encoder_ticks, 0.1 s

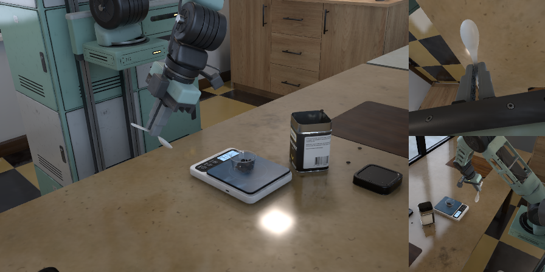R joints -15 44 -37 114 1 44 77, 590 -303 127, -34 -32 -88, 94 -14 -31, 6. Torso joints 684. Camera 1252 -748 462, -69 60 -41, 68 74 -5
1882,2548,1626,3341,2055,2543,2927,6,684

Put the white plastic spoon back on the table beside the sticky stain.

1959,2528,1680,3354,2053,2508,2812,4,684
